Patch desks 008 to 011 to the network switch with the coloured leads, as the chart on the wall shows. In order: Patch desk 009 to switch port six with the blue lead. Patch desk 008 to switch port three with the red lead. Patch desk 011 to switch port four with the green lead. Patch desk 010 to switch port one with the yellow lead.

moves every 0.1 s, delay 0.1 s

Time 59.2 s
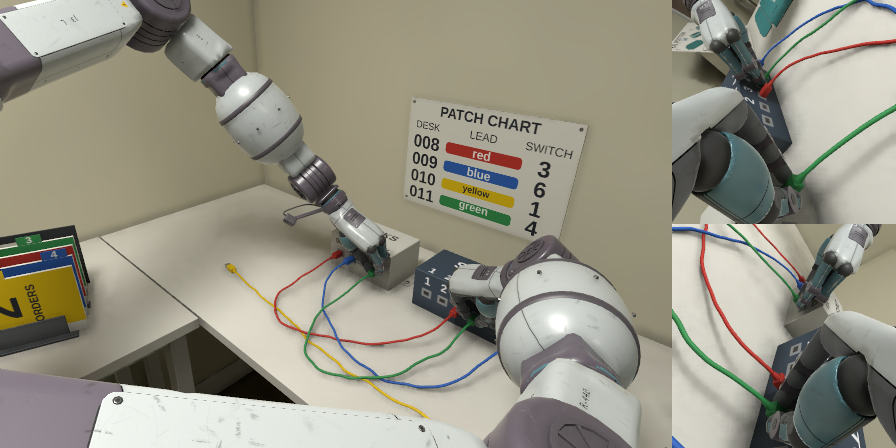C527 R568641428523591536432489572000t524543653i525571655m509555579e532577294 L522639473533591524428507569000t524456653i525428654m509444579e416506472

R504504504 L503505504
R500503500 L500504500
R500503500 L500504500
hold
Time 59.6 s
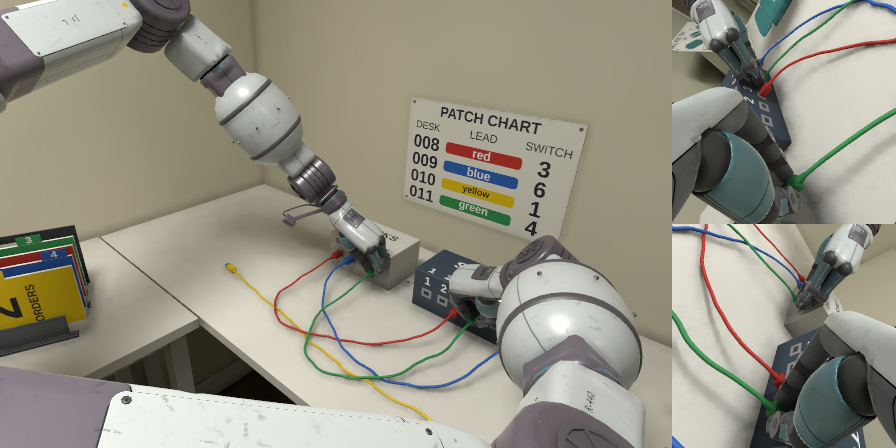C527 R568641428523590536432489572000t523543653i525571655m509555579e533577291 L522640473533591525428507569000t523456653i526428654m509444579e414506473

hold
hold
L501501501t501484495i501514495
Lt501500500i500501500
L501500501t500501500i500499500
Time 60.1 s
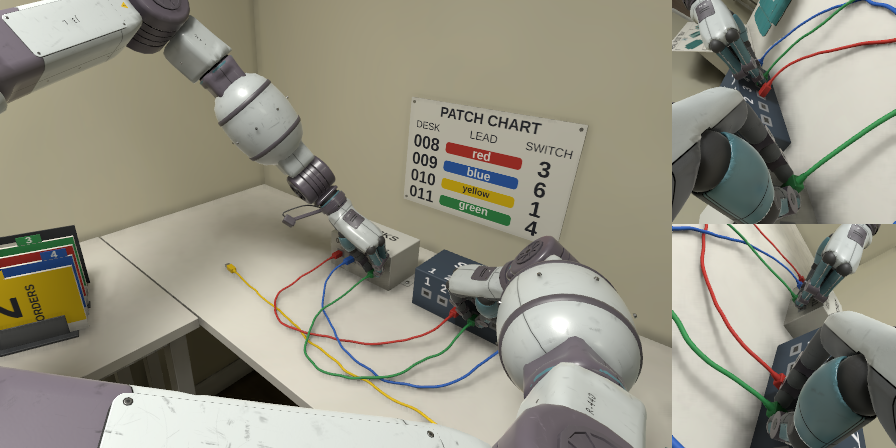C527 R568641428523590536432489572000t522543653i525571655m509555579e533577291 L521640472533591525428507569000t522457653i525427654m509444579e414506473

L500500500
L499500499t500500499i500500499
L497501498500500499500t500500499i500499500
L493502494t500502500i500498500
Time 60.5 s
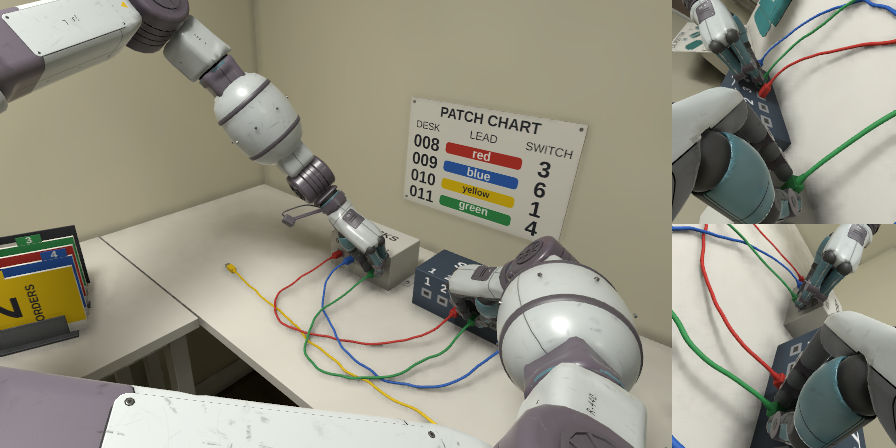C527 R568641428523590536432489572000t522543653i525571655m509555579e533577291 L521639472533591525428507569004t523459653i525425654m509444579e412506474

L489503491500501498500t500502500i500498500
L490503492
L494503496t500502500m500501505
L498502498t499501500i499499500m500500507
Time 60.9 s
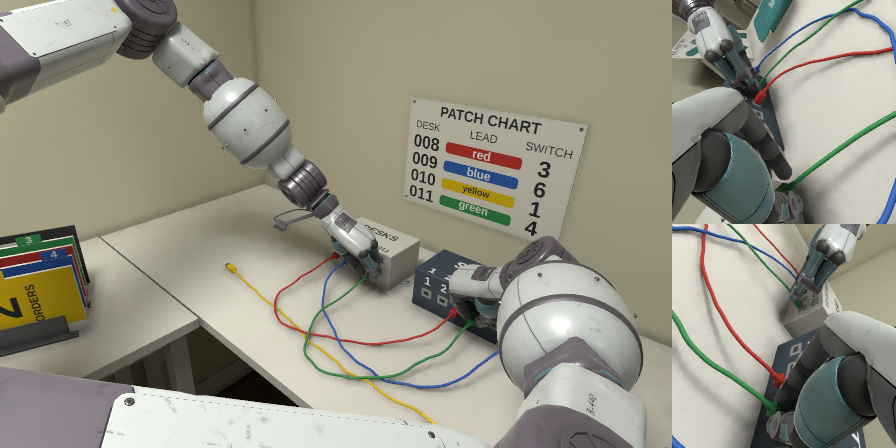C527 R568641428523590536432489572000t522543653i525571655m509555579e533577291 L517640469535590525429509570007t522461653i525423654m509444579e406509477

Lm500500507
Lm500500508
hold
Lm500501505
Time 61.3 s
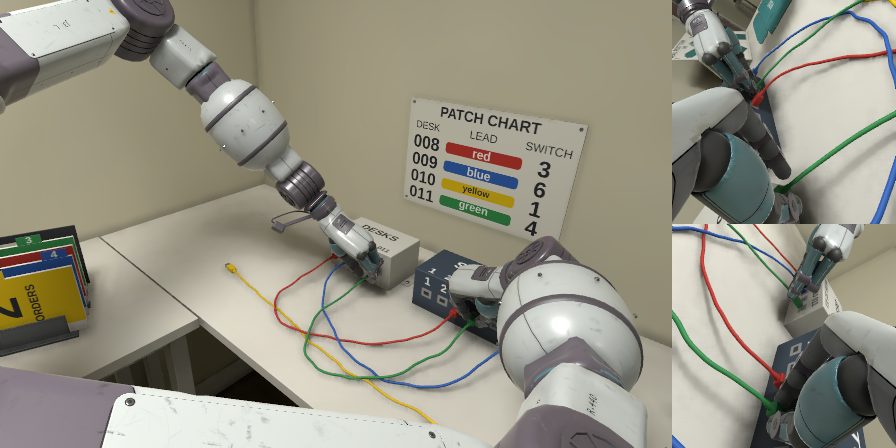C527 R568641428523590536432489572000t522543653i525571655m509555579e533577291 L517641469535590525429509570007t522462653i524423654m509445589e405510477

hold
Rt504531488 L501501501
L502502501m499500501
hold
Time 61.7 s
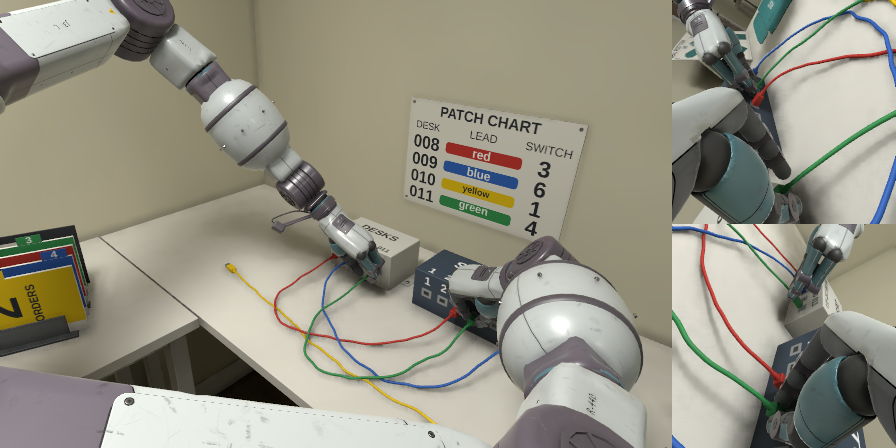C527 R568641428523590536432489572000t522543653i525571655m509555579e533577291 L517641469535590525429509570007t522462653i524423654m509446592e406510477

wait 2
Lt500497500i500501500
Lt500496500i500502500
Lt500496500i500502501
Lt500496500i500502500
